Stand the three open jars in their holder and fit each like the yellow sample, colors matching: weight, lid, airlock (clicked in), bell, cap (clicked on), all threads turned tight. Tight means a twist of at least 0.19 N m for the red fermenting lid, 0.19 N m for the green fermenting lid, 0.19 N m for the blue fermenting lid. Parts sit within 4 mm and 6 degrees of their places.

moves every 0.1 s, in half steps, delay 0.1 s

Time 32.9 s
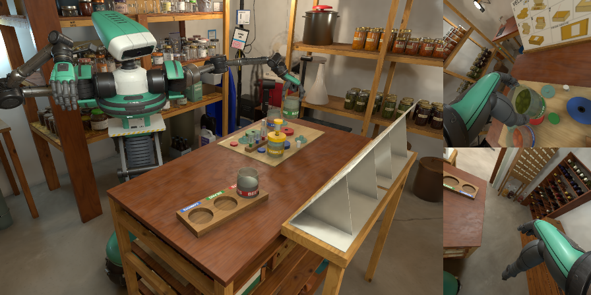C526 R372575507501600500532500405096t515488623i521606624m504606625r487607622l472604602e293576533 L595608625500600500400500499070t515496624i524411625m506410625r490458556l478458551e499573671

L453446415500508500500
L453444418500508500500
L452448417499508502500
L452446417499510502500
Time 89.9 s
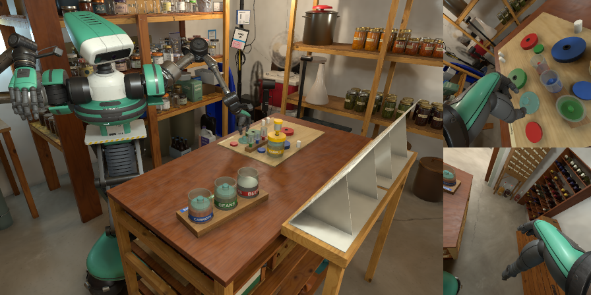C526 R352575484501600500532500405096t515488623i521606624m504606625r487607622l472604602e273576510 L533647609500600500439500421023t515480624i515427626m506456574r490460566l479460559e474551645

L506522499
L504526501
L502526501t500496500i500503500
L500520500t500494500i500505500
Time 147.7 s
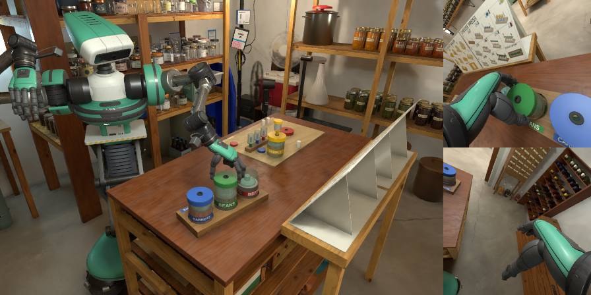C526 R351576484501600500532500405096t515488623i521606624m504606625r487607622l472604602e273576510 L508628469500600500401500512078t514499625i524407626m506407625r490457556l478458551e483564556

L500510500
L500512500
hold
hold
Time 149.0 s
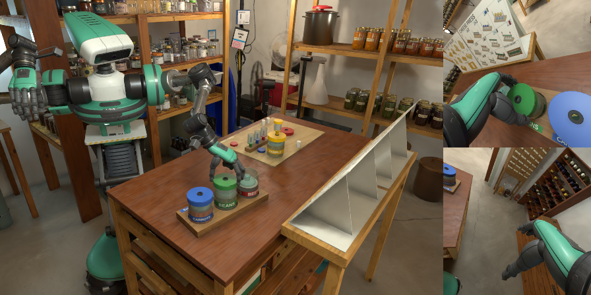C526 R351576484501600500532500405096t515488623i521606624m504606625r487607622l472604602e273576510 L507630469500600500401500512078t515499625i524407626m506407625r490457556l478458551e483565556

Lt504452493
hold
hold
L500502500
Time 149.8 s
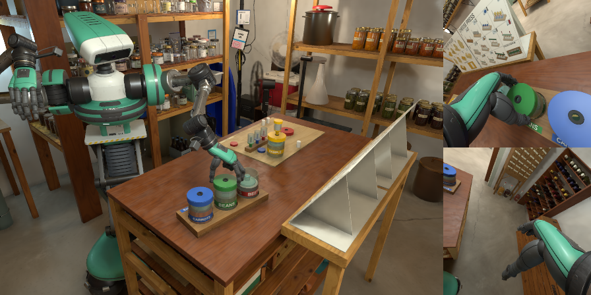C526 R351575485501600500532500405096t515488623i521606624m504606625r487607622l472604602e273576510 L508631469500600499401500512078t516499625i524407626m506407625r490457556l478458551e483565556

L500522500502560501500
L499520502502588501500t502449492i498524500m500525496
L499520502500600500500
L496520502500602500500
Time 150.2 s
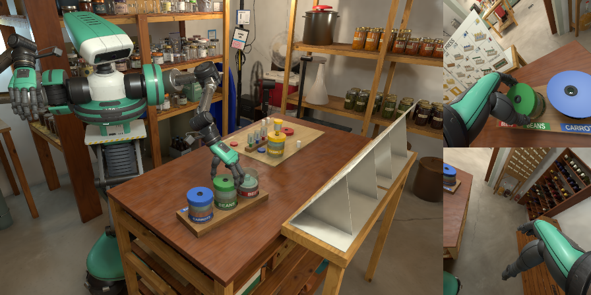C526 R351576485501600500532500405096t515488623i521606624m504606625r487607622l472604602e273576510 L508632469500600500417500556078t515499625i524407626m506407625r490457556l478458551e488565564

L497520503500600500500
L499520502500598500500
L500520503499598502500
L500522503499596504500t506450492m500526496
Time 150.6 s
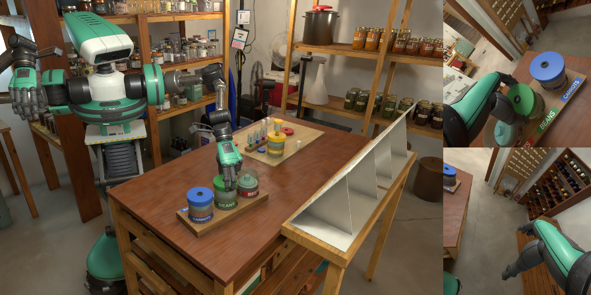C526 R351576485501600500532500405096t515488623i521606624m504606625r487607622l472604602e273576510 L507632469500600500477500597078t513499625i523407626m506406625r490457556l478458551e494570575

L500524503502596504500
L502524501498580499500
L500522500497544497500t504450492
hold
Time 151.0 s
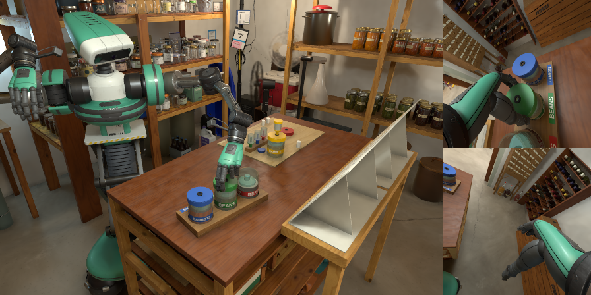C526 R351576485501600500532500405096t515488623i521606624m504606625r487607622l472604602e273576510 L507632469500600500534500594077t515499625i523407626m505407625r490457556l478458551e492572568

hold
hold
L501500498t502474500i499512501m500513499
L500500500502500501500t501500500i500501500m500501500
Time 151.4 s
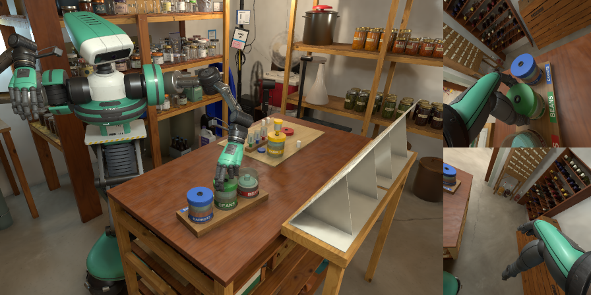C526 R351576485501600500532500405096t515488623i521606624m504606625r487607622l472604602e273576510 L507632469501600499539500592077t514499625i523407626m505406625r490457556l478458551e491572567

Lt500501500i500499500m500499500
L499500502t500501500i500498500m500498500
Lt500500501i500498500m500498500
L500498500500498500500t500501500i500498500m500498500
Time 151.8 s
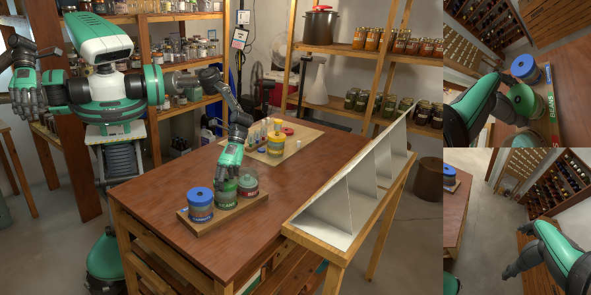C526 R351576484501600500532500405096t515488623i521606624m504606625r487607622l472604602e273576510 L507632469500600500539500592083t514503625i523404626m505404625r490457556l478458551e492571567

L500488500500484500500t500506499i500494499m500490500r500502503l500501503
L500478500500468500500t501508498i500494499m501492500r500501503
L499482502500446500500t501506498i500495499r500502506l501502506
L499494502501428498500i500497500l501501503
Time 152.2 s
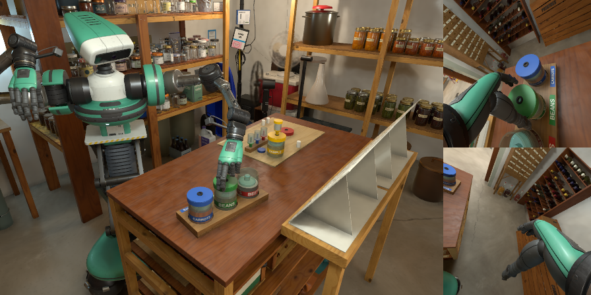C526 R352576484501600500532500405096t515488623i521606624m504606625r487607622l472604602e273576510 L507630469500600500522500598096t515509624i523398625m506396625r490458559l478459553e492568570

L497500500500420500500l500500503
L497502500502420501500t500501500r500500502l500500502
L500502500503420500500r500500502
L502500501501424498500r500500502e438442452
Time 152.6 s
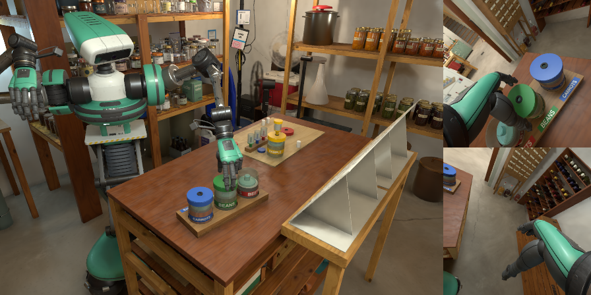C526 R351576484501600500532500405096t515488623i521606624m504606625r487607622l472604602e273576510 L507630469499600500471500596096t515510623i524396625m506396625r490459563l478460557e487553570

L500498500501428498500r500500502l501500501e468482469
L501500498501424498500e491514472
L504502498501412498500e498534465
L503506500500416500500t500492501i500506500m500505500r500501501l500501501e503548461
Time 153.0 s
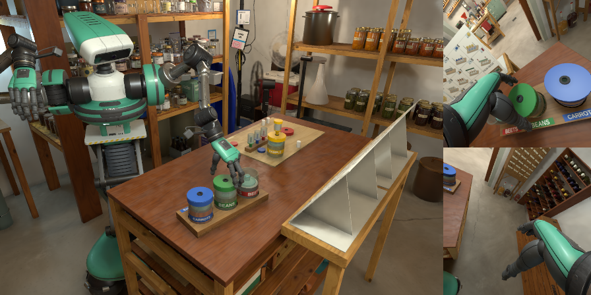C526 R351576484501600500532500405096t515488623i521606624m504606625r487607622l472604602e273576510 L508629469500600500419500558096t515511623i524396625m506396625r490459565l479460559e479547563

L498516499500438500500e505550468
L498520499500462500500i500505500m500505500e502538476
Lt500495500i500505500m500505500e500518487
L502502501500496500500t500496500i500506500m500505500
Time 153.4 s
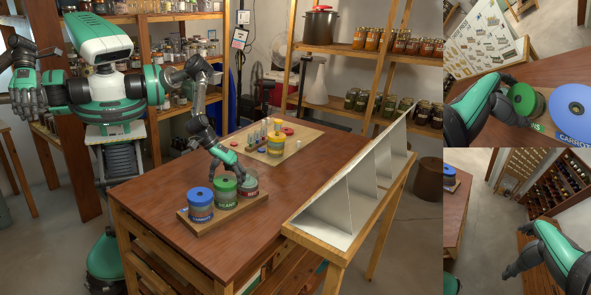C526 R351576484501600500532500405096t515488623i521606624m504606625r487607622l472604602e273576510 L508632469500600500402500521086t515503624i523403625m506401625r490460566l478461559e479556556

Lt500496500i500506500m500505500
L499500502t499500500i500500501m500505500
Li500499500m500505500
Lt500482501i499511501m500508500r500500499l501500499
Lt502462498i499522500m500517499r500500497l501499498
Lt503445490i498530498m500526496l501500497
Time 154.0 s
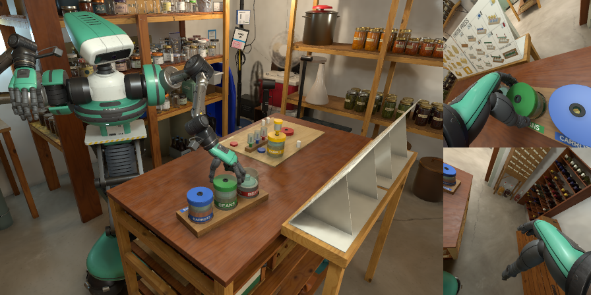C526 R352576484501600500532500405096t515488623i521606624m504606625r487607622l472604602e273576510 L508632469500600499402500521080t515501624i524406625m506406625r490460566l479461559e479557556

Lr500500497l501500497
Lr500500497l501500498
Lr500500497l501500498
Lt503448489r500500497l500500498
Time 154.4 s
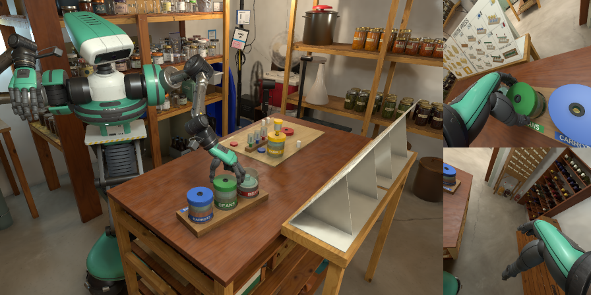C526 R351576484501600500532500405096t515488623i521606624m504606625r487607622l472604602e273576510 L508632469500600499402500521077t516499625i524406625m506407625r490460562l479461556e479557556

hold
Lr500499497l500500498
L500502500500518500500
L500506500500554500500
L500510500500582500500m500526496r500499498l500499499
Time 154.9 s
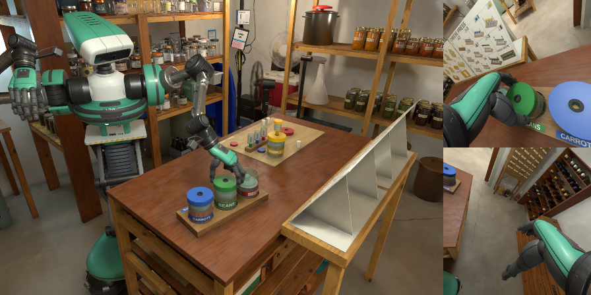C526 R351576484501600500532500405096t515488623i521606624m504606625r487607622l472604602e273576510 L508633469500600500403500526077t515499625i524406625m506407625r490460558l479461553e480557557

L500514500499594502500
L500514500499596502500
L500516500499594502500t505448490r499499499l500499499
L500518500500594500500
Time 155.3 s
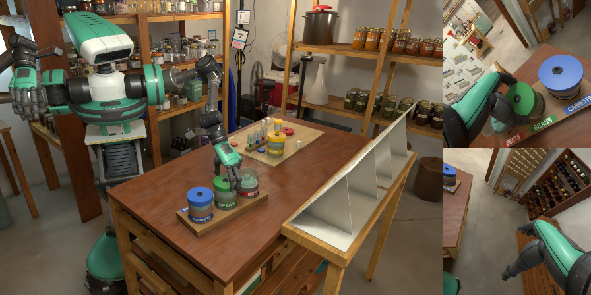C526 R351576485501600500532500405096t515488623i521606624m504606625r487607622l472604602e273576510 L508633469500600500446500584077t515499624i524406625m506406625r490459557l478460552e489560569

L501520498500594500500
L503522500500594500500
L503524503500594503500
L502524501500578503500
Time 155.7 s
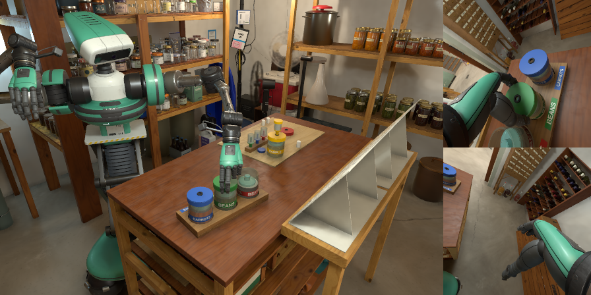C526 R351575485501600500532500405096t515488623i521606624m504606625r487607622l472604602e273576510 L508634469501600500514500599077t516499625i524406625m506407625r490458556l478459551e494571573

L501522498499540502500t503447489r500499500l500499500
L500522500500512500500
hold
L502522501
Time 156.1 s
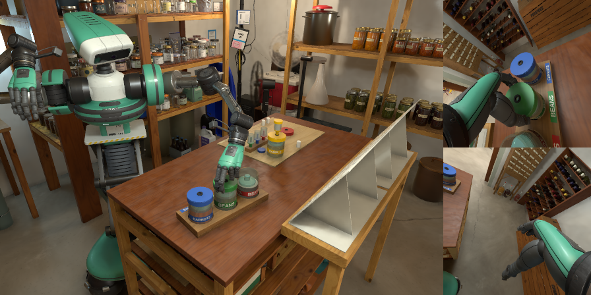C526 R351576485501600500532500405096t515488623i521606624m504606625r487607622l472604602e273576510 L508634469501600500539500592077t515499624i524407625m506407625r490457556l478458551e491571566

L503502497t501469498i499516500m500514499
L500500500t500497500i500501500m500502500
Lt500501500i500499500m500499500
L500500503t500501500i500498500m500498500
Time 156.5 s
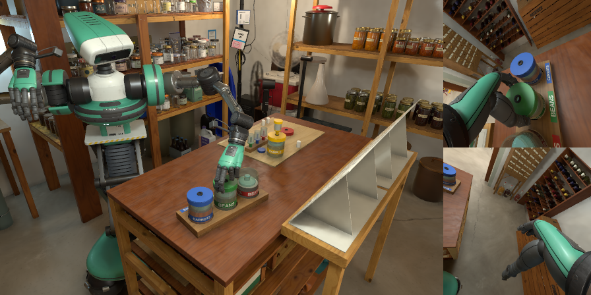C526 R351576484501600500532500405096t515488623i521606624m504606625r487607622l472604602e273576510 L508634468501600500540499592080t516501624i525406625m506406625r490457556l478458551e491571566

Lt500501500i500498500m500498500
Lt500501500i500498500m500498500
L500500500t500507500i499493500m500493500r500502502l500501501
Lt500508499i499495500m500490500r500501504l501503503
L500494500500492500500i499495500m500493500l500501503
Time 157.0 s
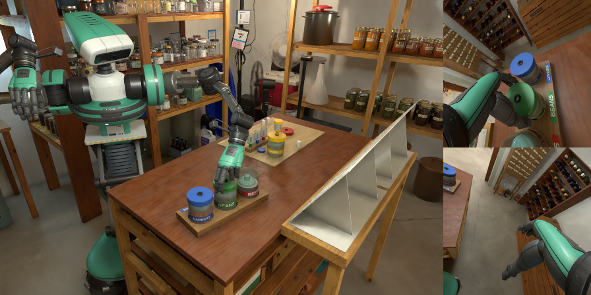C526 R351576484501600500532500405096t515488623i521606624m504606625r487607622l472604602e273576510 L508634469500600500540500592088t516505624i525401625m506402625r490458557l478458551e491571566

L499482502500478500500r500501506l501501505
L499478502500458500500
L497488500500436500500t499500500r500501505l500500503
L497498500500422500500r500500502l500500502
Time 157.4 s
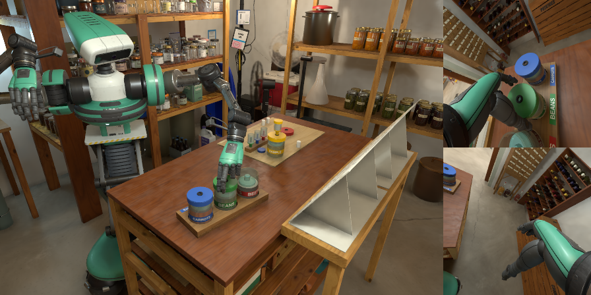C526 R352576484501600500532500405096t515488623i521606624m504606625r487607622l472604602e273576510 L508631469500600500523500597096t516511623i524396625m506395625r490460563l478460557e491567569

L497500500500426500500r500500502
L499500502502434501500e438416465
L500500503503436500500l501500501e436432458
L500500503501436498500e461466471
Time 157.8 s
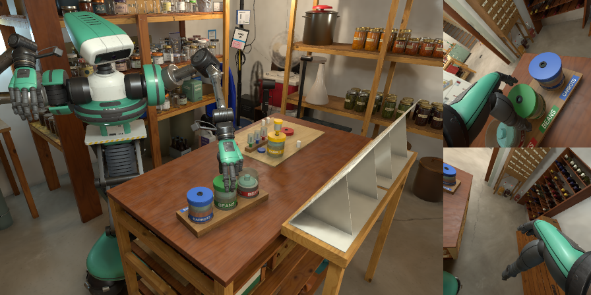C526 R351576484501600500532500405096t515488623i521606624m504606625r487607622l472604602e273576510 L507631469499600500470500595096t515510623i524396625m506395625r490460566l478460559e483550567

L499500502501438498500e487496484
L502502501500436500500e497512482
L503502500500426500500l500501500e500524477
L500498497501414498500t500495501i500501500m500502500e500540462
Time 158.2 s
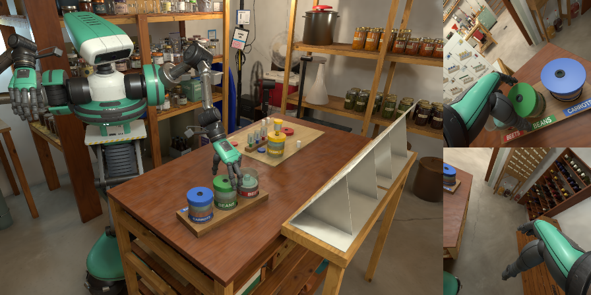C526 R351576484501600500532500405096t515488623i521606624m504606625r487607622l472604602e273576510 L508631470500600500429500571096t515510623i524396625m506395625r490460566l479460559e479547563

L500508500501424498500t500491501i500505500m500505500e502548460
L500520500500446500500t500491501i500505500m500505500e502546468
L500518500500472500500t500494500i500505500m500505500e502532481
Lt500494500i500506500m500505500
